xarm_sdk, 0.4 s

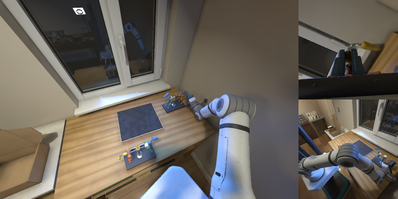R 615 511 952, 32 94 10, 48 -7 -87, 11. Base. Head 52 47. Camera -26 212 1547, 42 53 -73, 78 -62 0
arm.set_servo_cartesian([614.9, 511.2, 951.5, -83.3, -28.6, -22.1])
arm.set_gripper_position(85)
base.move(0.0, 0.0, 0.0)
head.move(51.6, 47.1)

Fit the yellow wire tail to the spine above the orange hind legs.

arm.set_servo_cartesian([606.7, 513.6, 947.2, -83.3, -28.6, -21.9])
arm.set_gripper_position(1)
base.move(-0.1, 0.0, 0.0)
head.move(51.5, 47.1)
